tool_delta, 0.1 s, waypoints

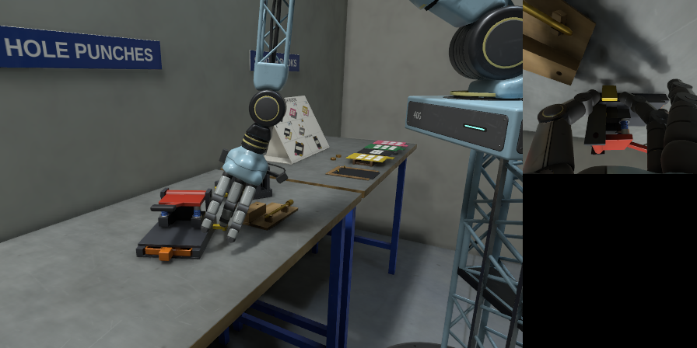R -86 329 823, -37 93 -1, -8 -4 -100, 33, tips 0 -30 175, 30 103 173, 0 27 178, -30 101 174. Base. Camera 378, 0 26 96, 100 1 0

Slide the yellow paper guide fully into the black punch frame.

R509493474500500500480t500511497i500516489m500484496r500518488 B500500500
